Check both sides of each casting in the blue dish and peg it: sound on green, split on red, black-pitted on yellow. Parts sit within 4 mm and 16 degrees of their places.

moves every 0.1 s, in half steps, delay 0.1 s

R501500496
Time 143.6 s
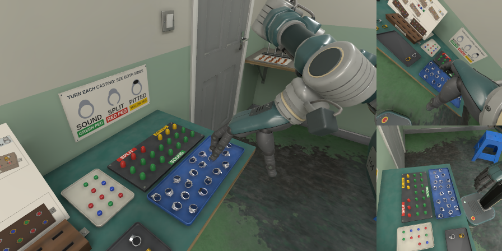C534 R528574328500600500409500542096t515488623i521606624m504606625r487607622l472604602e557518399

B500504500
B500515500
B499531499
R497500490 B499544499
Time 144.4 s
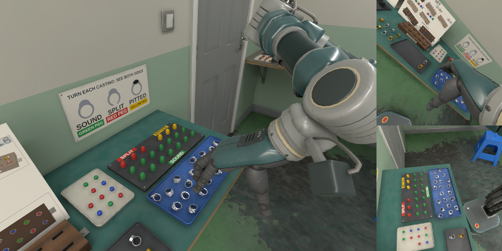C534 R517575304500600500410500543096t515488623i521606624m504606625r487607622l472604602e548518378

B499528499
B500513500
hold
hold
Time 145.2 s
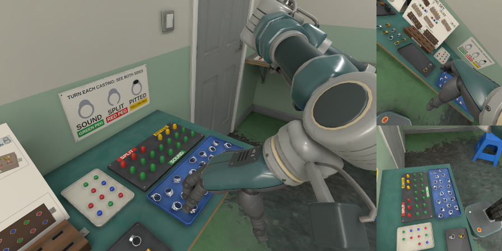C534 R513574296500600500410500543096t515488623i521606624m504606625r487607622l472604602e543518367

hold
hold
hold
Ri498500500m500487500r500495501
Ri496500500m500461491r500472499l501485506
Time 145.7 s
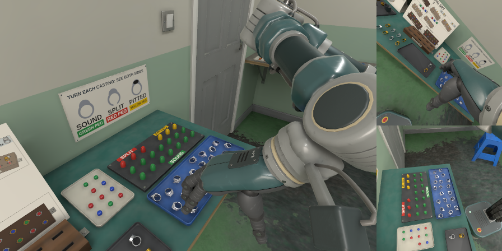C534 R513574296500600500410500543096t515488623i521606624m504606625r487607622l472604602e543518367

Ri495500500m501444468r501440477l505454502
Rm502455454r502442452l507437477
Ri498500500m502478461r505468448l506454454
Rr502494469l504483460
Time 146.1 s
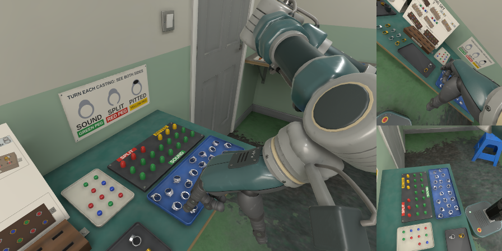C534 R513574296500600500410500543074t515488623i516604624m505549595r488547598l474556603e543518367

Rr500500490l501499482
Rm500500498r500500498l500501494
R501500496r500500498l500501497
R503502497499500497500l500501497
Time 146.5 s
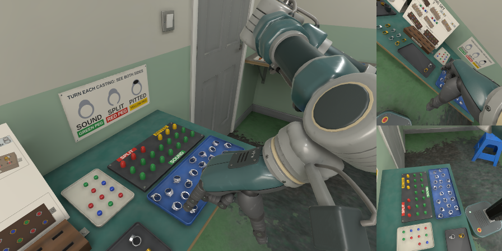C534 R513574296500600500410500543072t515488623i515605624m506544575r490540567l478539562e543518367

R507506494496502494500
R511508494490504492500l501500499
R516512491488504487500e504508512
R521516489483506483500e507508516
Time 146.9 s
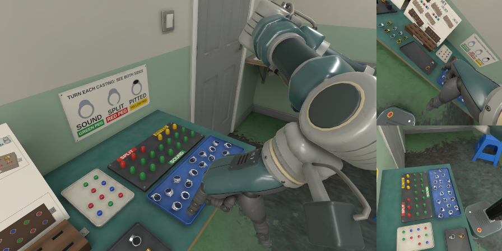C534 R515576295504600495410506544072t515488623i515606624m506544575r490540566l479539560e543519368

R525518486478508479500e506516517
R531518482474510473500e506524524
R537516478471512469500e508524524
R540512475466516465500e511526528
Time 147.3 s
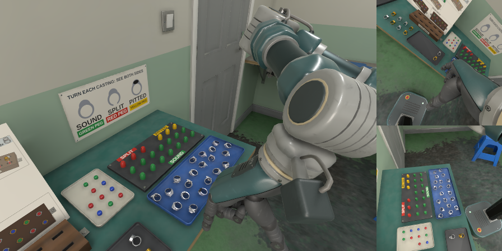C534 R521580292521595478416529547072t515488623i515606624m506544575r490540566l479539560e544522372

R544506470463518462500e512530530
R545498466459520458500e515534534
R547490463456524455500e516538536
R543478461453528451500e520540538
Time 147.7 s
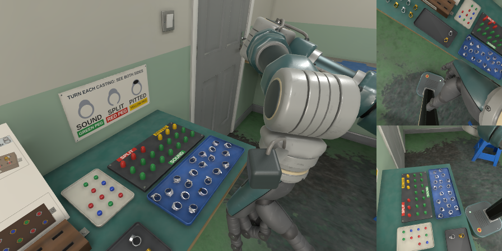C534 R531580284540576449436563544072t515488623i515606624m506544575r490540566l479539560e546528378

R538466459450532446500e521544538
R529452460447536443500e525548540
R518438464445542438500e530550540
R503426471444544435500e535548542
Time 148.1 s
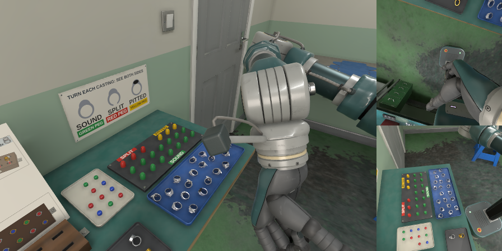C534 R539570275545534417476594525072t515488623i515606624m506544575r490540566l479539560e550536385

R484416481443548432500e540550541
R465412495444550429500e541552538
R444412512445552422500
R424416530443554420500e546552535
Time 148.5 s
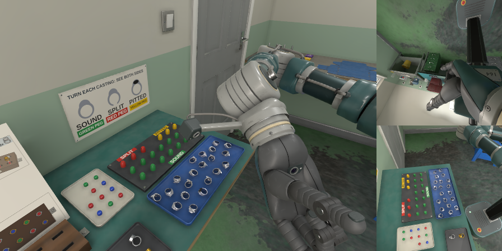C534 R533550272515480403528595484072t515488623i515606624m506544575r490540566l479539560e558545393

R407428550443556415500e552544531
R395444570444556413500e557544531
R387468591445556412500e558548527
R382492608445556410500e563548527
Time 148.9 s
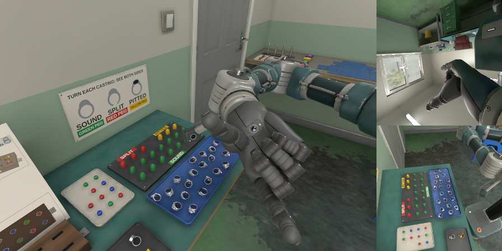C534 R510535285456452424558550435072t515488623i515606624m506544575r490540566l479539560e568554399

R383516622446554408500e560540522
R390542633449554411500e561532520
R399566643453556413500e560528517
R412586648458556417500e553524512
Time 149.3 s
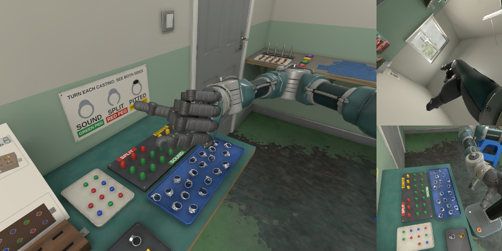C534 R484541314408478467537485408072t515488623i515606624m506544575r490540566l479539560e580562404

R429602648463556419500
R447614645473556421500e540514507
R467618638484552425500e534504507
R490616625494544427500e526498506
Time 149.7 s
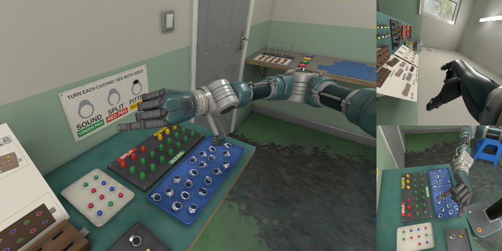C534 R470565347405531505481456412072t515488623i515606624m506544575r490540566l479539560e590565406

R508606611499536431500e517492505
R526594592502524434500e514494503
R538578573504514439500e507490503
R549564556503506443500e504490501
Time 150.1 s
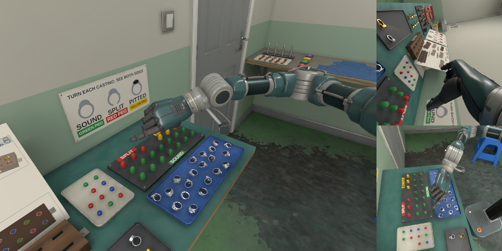C534 R474588371434571523444474421072t515488623i515606624m506544575r490540566l479539560e594564407

R555548541502500447500
R559536530498494450500
R560526522496488455500
R559516513492484460500
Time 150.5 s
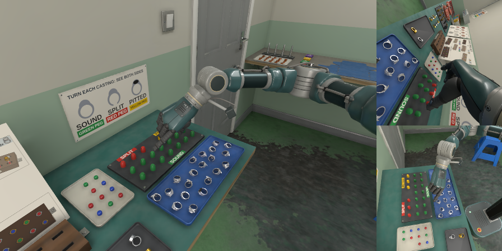C534 R487599379464591522440496420072t515488623i515606624m506544575r490540566l479539560e595562408

R558506506490482464500
R553498502491482468500
R548494499489482474500
R544490498489484479500
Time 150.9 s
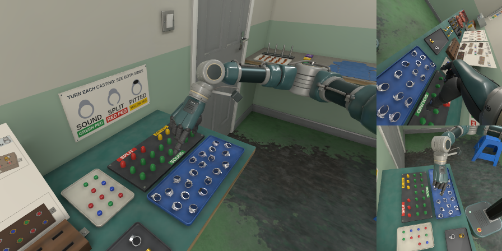C534 R499601380485598512451504413072t515488623i515606624m506544575r490540566l479539560e595561408

R539488498489484483500e497490501
R533488498491486486500e497490501
R527488498492488488500e496492500
R521490495493490491500
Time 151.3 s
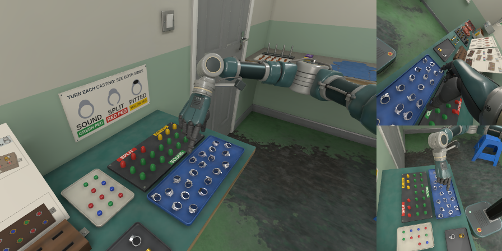C534 R508599380496600504462502408072t515488623i515606624m506544575r490540566l479539560e596559408

R515492495494492493500
R510494495
hold
hold
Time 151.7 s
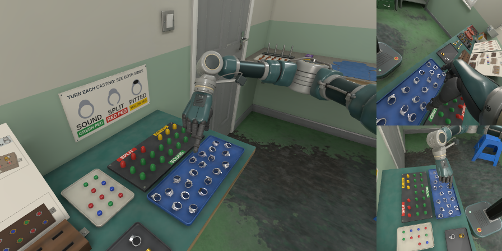C534 R510598380500600500466500406072t515488623i515606624m506544575r490540566l479539560e595558408

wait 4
R501498496
hold
hold
R497528497t500501500i500499500
R491562494t500507502i500493502
R485598494t500512501i500489501
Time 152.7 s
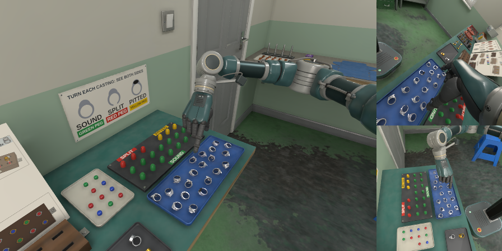C534 R510600380500600500466500406071t515488623i515605624m506544575r490540566l479539560e595559408

R483612493t500515501i500485501
R487604495t500511500i500488500e484534492
R491578496t500510500i500488500
R495542496t500511500i500488500
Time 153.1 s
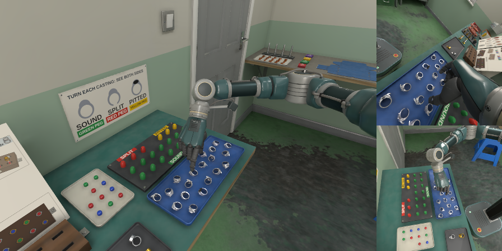C534 R507621379501600500466500406048t515504625i515589625m506544575r490540566l479539560e592567406

R500514496t500511500i500488500
Rt500510500i500495500
Rt500508500i500495500
Rt500501499i500495499m500500499
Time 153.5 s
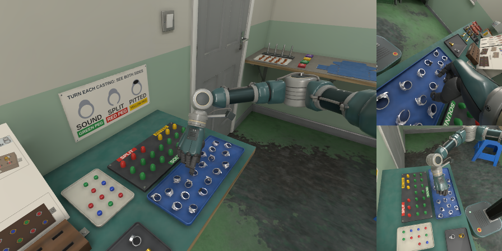C534 R506627379500600500466500406029t515516625i515576626m506544574r490540566l479539560e591569406

Rt501512497i502482496m500500497r500500498l500500498
Rt500500499i500499500m500499500r499500500l500499500
R501506498t500511499i500492499m500500499r500500499l500500499
R500518500t499497502i498508502m500500502r500500501l500500501
